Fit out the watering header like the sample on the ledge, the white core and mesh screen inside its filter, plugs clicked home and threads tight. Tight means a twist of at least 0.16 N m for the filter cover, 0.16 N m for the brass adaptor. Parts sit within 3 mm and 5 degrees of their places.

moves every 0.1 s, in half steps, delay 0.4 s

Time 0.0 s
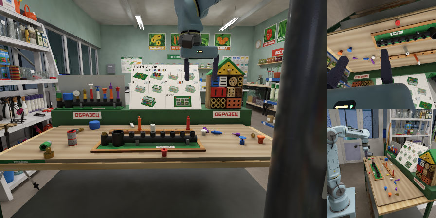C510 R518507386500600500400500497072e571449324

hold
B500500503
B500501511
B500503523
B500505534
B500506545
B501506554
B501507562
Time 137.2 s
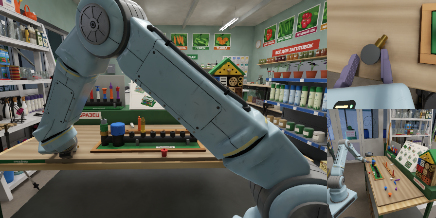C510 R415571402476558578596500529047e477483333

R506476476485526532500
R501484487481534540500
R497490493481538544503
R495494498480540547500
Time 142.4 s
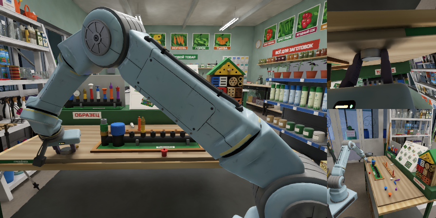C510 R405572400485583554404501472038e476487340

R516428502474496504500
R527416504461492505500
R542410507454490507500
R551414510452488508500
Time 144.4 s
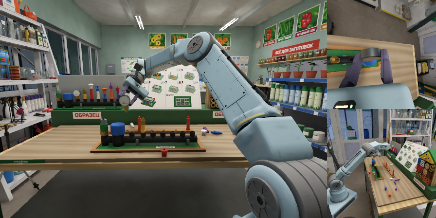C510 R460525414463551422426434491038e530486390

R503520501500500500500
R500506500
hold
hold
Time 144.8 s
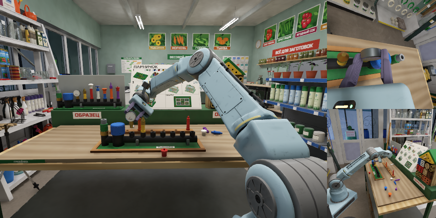C510 R464540415464539415428430499038e534496398

hold
R502502499501500502500
R501506497
R501508497501500502500
R500510500
R501510502
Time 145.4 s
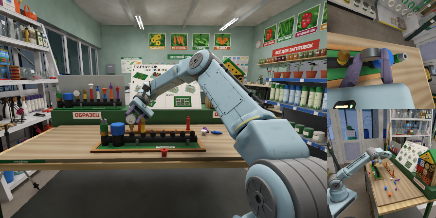C510 R464542415464539415429430498038e533498399

R500512500
R500512500
R500510500
R499510498
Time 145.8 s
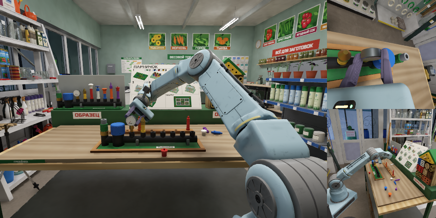C510 R464543415463539416430429498038e534498399

R499512498
R499514498
R499520496
R499522496
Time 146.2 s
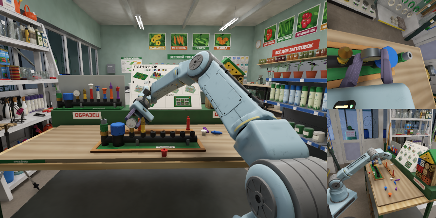C510 R464546415463539416430429498038e534499400

hold
R499520496
R499516496
R499510498
R500506500
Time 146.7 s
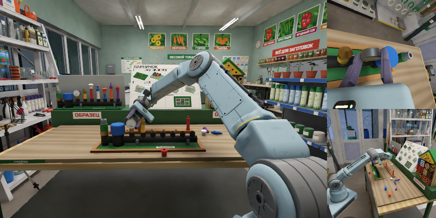C510 R464546415463539416430429498038e534499400

R500502500
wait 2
R499508498
R499516498
R499520496
R499524496
R498526494
R499524496
R499514498
R500504500
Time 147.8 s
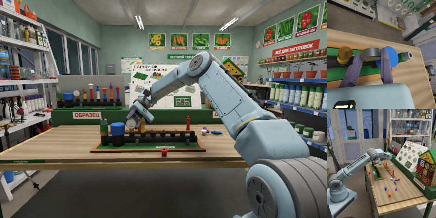C510 R464546415463539416430429499038e534499400

R500502500
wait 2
R500500500500500500510
R498498501500500500507
R497496499
R499494503
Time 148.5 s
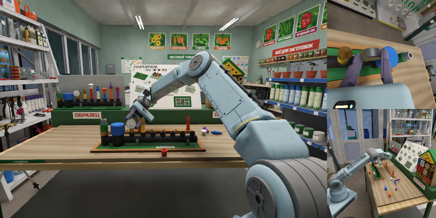C510 R464546415463539416430429498038e534499400

R505482517
R512470530504500499460
R515472526522500489460
R510480515541502478461
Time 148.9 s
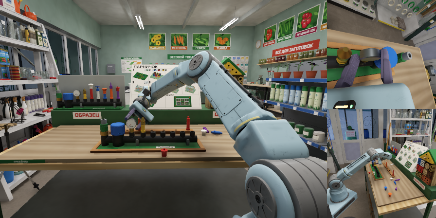C510 R464545415463539416430429498045e534499399

R504486500553502471500
R503490492555502470500
R504490488557504471500
R503492486559504470500
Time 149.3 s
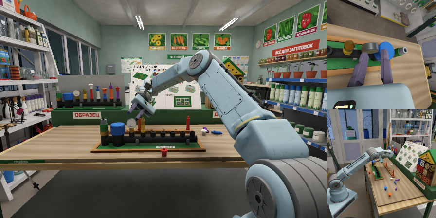C510 R466540420465550421426434491020e533498399

R502494484557504471500
R501498487556506472500
R503500490551504476500
R503506492544502481500
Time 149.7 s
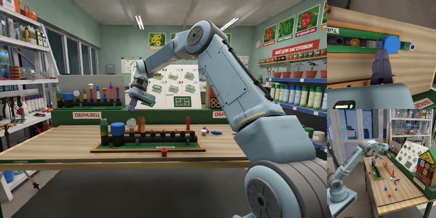C510 R467538418478584451414460470000e530480384

R503512497529502486500
R501514497516502492500
R501512502
R500504500
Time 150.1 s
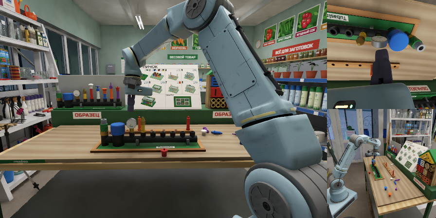C510 R467537416495599489408491462000e526467366

hold
hold
R500510500
R498520501
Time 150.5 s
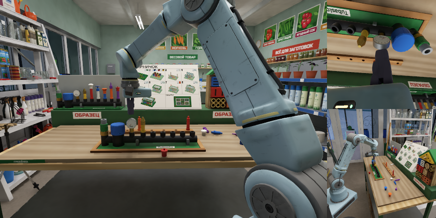C510 R468540415500600500407500463000e524465361

R498522501
R499520498
R500520500e504504509
R500524500
R500532500
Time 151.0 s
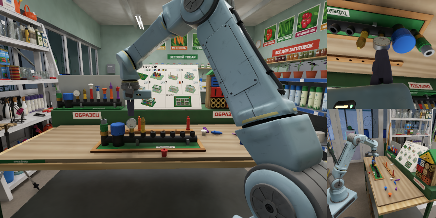C510 R468542415500600500407500463000e524465361

R500540500
R500542500
R500538500
R500522500
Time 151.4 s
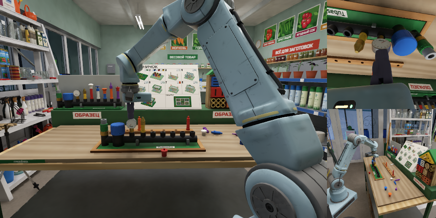C510 R467544415499600501407500463000e524465362

R500504500
R500484500
R500466500
R500472500
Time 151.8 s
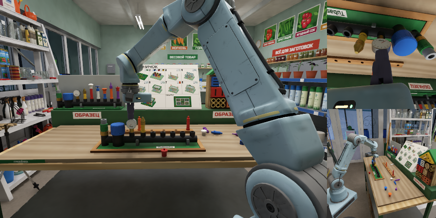C510 R467544415499600501407500463000e524465362

hold
hold
hold
R497490520503500501522
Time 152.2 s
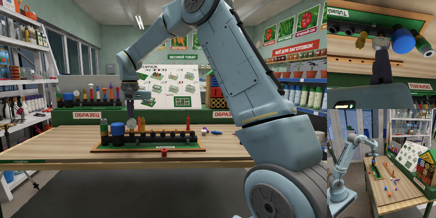C510 R467541415500600500407500463000e524465361

R493486548507500502500
R485500583515502505500
R480516609520502507500
R478530620523502508500
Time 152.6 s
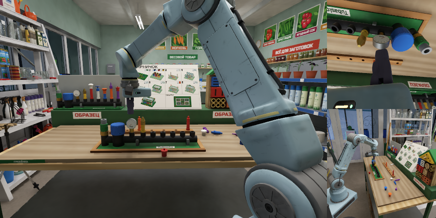C510 R467539415500600500407500463000e524465361

R478538620524502508500
R479542618524502508500
R479546616523500510500
R479552616523500510500
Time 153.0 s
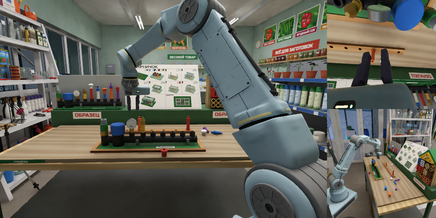C510 R465538428497600508407500464022e521470369

R478556609521502509500
R480556592517502506500
R485554572512502504500
R490544547
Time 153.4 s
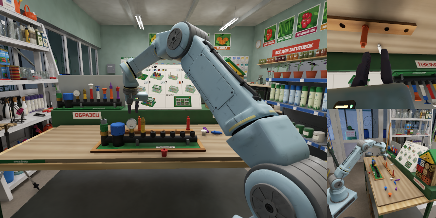C510 R459548458490596526406500465022e515484382

R493536526503500501500
R497518508
R498504501
hold
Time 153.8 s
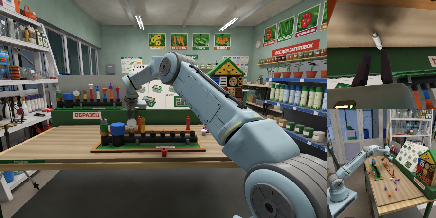C510 R455560477487592537406500466022e509501392

hold
R499510503
R500520504500498500500
R498528505
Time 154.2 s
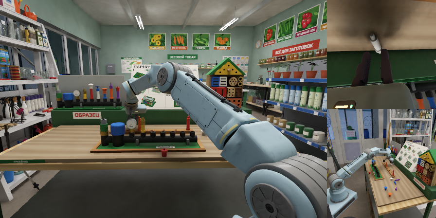C510 R454565481486591538406500466022e508506395

R497526508
R497522508
R498516505
R503506503
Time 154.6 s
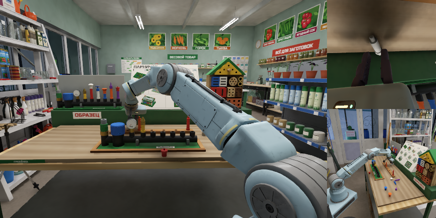C510 R454567481486591538406500465022e508508395

R505502502
hold
hold
R500500500498500501485
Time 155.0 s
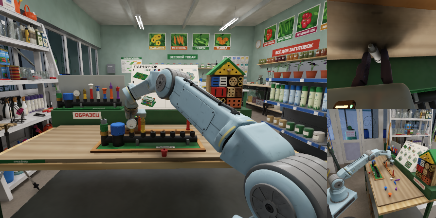C510 R454572483486591538406500465022e507511397

hold
hold
hold
hold
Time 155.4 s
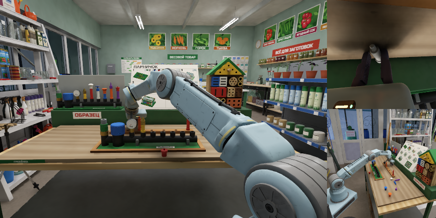C510 R454572483486591538406500465022e507511397

hold
hold
hold
R501476497
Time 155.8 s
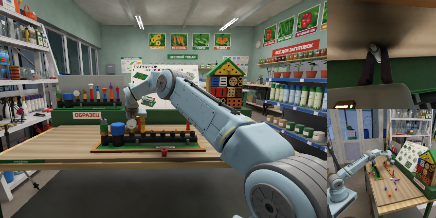C510 R454572483485591538406500465013e507512397

R504450494498502501500e511480496
R515426477489504504500e522464491
R527416459478508509500e533446485
R535422441466514513500e543444483
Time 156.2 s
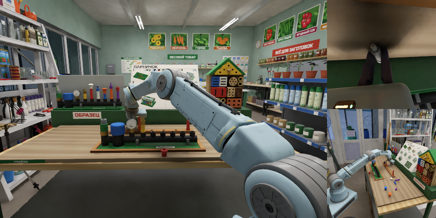C510 R454572483486591538406500465013e507512397

R539438429455518517500
R542458426449518518500
R544466425446520517500
R542472426446520515500
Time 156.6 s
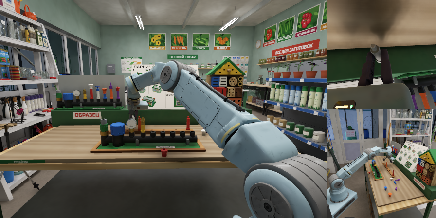C510 R457560480484593533406496467013e512504395

R543478428445520513500
R543482428442520510500
R543484428441518508500
R541488428442516505500
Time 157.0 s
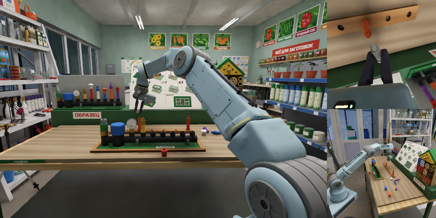C510 R466546463474597500404474489013e522494393

R543490429441516504500
R543494429441516502500
R545496429440514500500
R546500426441510497500e548496503
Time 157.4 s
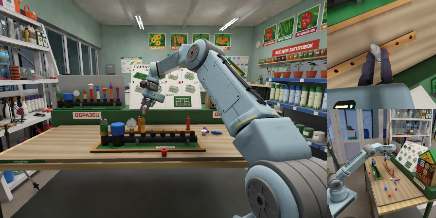C510 R476542447464587465407468516013e532490393

R545508429443508497500
R542520436452506497500
R535530448463504497500
R524534467478502498500
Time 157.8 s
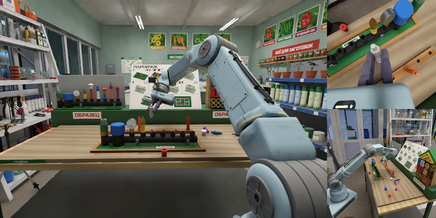C510 R486540432458564436410480539013e542487393

R510530487
R503518497497500499500
R502506499
hold
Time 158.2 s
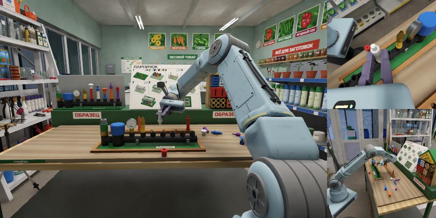C510 R495544418455539419412498548013e550487393

hold
hold
R500504500501500502500
R502506499500500504500
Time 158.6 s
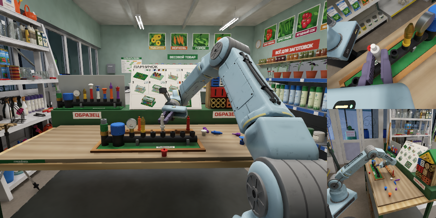C510 R496548416455536418412500548013e551488394

R502508499
R502510499
R500512500
R500512500
R500512500
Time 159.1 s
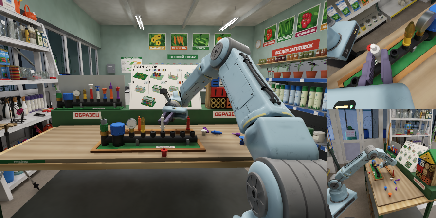C510 R496549416455535418412499548013e551489395

R500510500
R500510500
R499514498
R499518498
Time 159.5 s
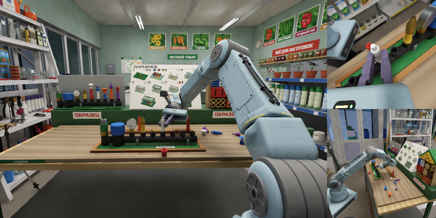C510 R496551416455535418412499548013e551490396

hold
hold
R497512499
R499508498
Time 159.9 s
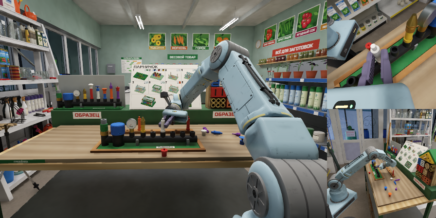C510 R497552416454534418412498548013e551491396

R500504500
R500502500
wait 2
R498502501500500500510
R496500501500500500507
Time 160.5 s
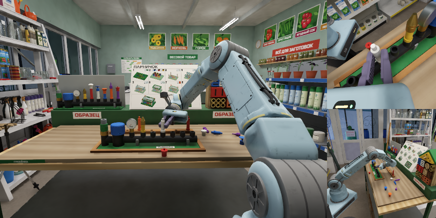C510 R497552416455535418412499548013e551491396

R494500502
R498498505
R507488519
R522476534503502497500
R545478543509516484500
R564486544517530472503
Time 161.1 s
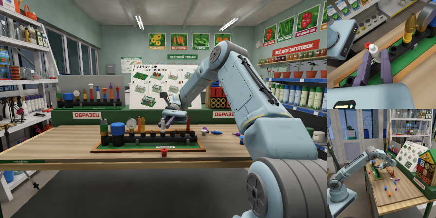C510 R496552416455535418412499548020e550491396

R581496542518536469503
R592506543517538472500
R602512546514538475500
R602516542513538478500
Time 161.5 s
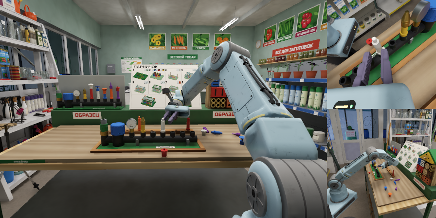C510 R499549422454538420413500550020e553490396

R604520541512538482500
R604520541512538487500
R605522543512540487500
R602524542511540489500
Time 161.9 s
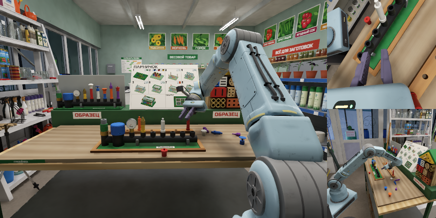C510 R520549433444560443434510574023e558483389

R602528542510542494500e546510497
R599530539509542496500e547514499
R585530536508540499500e539516500
R565530530509534501500
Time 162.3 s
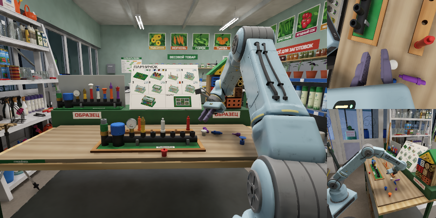C510 R543553443438571466460509591023e565481387

R536528520506524500500
R508522510503514501500
R498514505500508500500
hold
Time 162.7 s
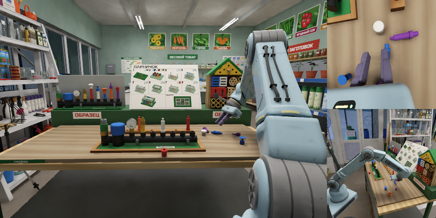C510 R564560452434574491490503599023e575484387

hold
hold
hold
R493508498501498504500
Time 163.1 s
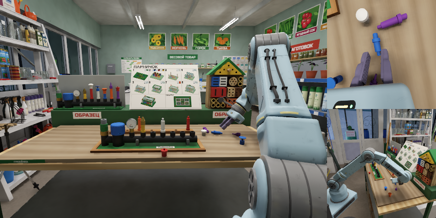C510 R569565455433574502504500600023e577486387

R487518499502496506500
R483526500
R481526501
R483520500
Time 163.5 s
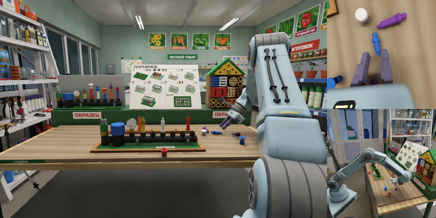C510 R568565455433574502504500600023e577486387

R491514499
R494506496
R498502494
hold
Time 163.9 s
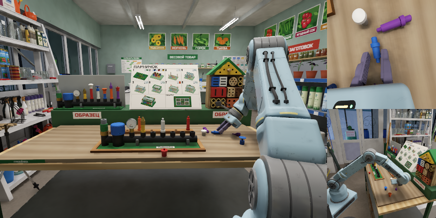C510 R565570455431572502502499600023e576487389

hold
R500500500500500500483
hold
hold
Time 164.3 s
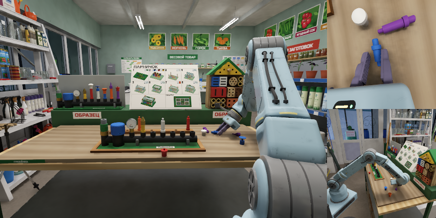C510 R564571454431572502502499600023e576487389

hold
hold
hold
hold
